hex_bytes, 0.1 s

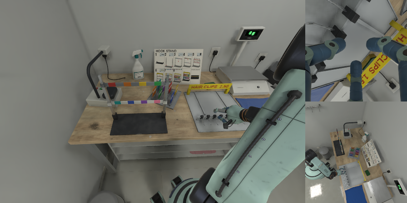R 395 518 420, -18 73 66, -13 -69 72, 33, tips 0 -25 147, 21 12 147, -21 12 147. Base. Camera 626, 0 71 71, 100 0 0

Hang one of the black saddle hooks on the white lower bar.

75079584D7967C87FFC3B800800800800800800800800800800800800
